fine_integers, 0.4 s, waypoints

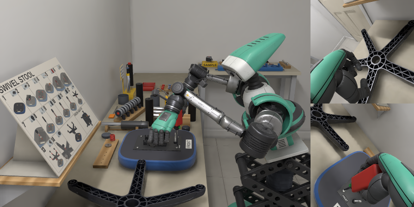R 483 119 237, -1 0 -100, 93 37 -1, 33, tips -2 22 122, 22 66 124, 7 74 126, -13 74 121, -28 68 109. L 545 415 233, 7 -2 -100, -50 -86 -2, 11, tips 18 -29 106, 17 -65 108, 7 -43 74, -10 -40 66, -21 -39 59. Base. Camera 433 1518 777, 10 -94 -32, -99 -10 -2
48314,11940,23677,-17576,-25934,51,3281,-229,2243,12153,2189,6646,12444,709,7402,12575,-1327,7446,12115,-2756,6786,10927,54486,41499,23269,-30312,8179,-1084,1063,1755,-2871,10627,1739,-6545,10785,661,-4323,7427,-967,-4006,6610,-2147,-3926,5915,0,0,0

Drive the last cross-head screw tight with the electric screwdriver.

48379,12036,24120,-18756,-25211,29,1792,1361,6572,10523,2000,4506,11635,536,5719,12063,-1073,6644,11941,-2748,6773,10925,54457,41505,23262,-30312,8180,-1088,1046,1762,-2938,10685,1710,-6546,10775,609,-4323,7374,-961,-4011,6580,-2130,-3926,5918,-3,-2,3
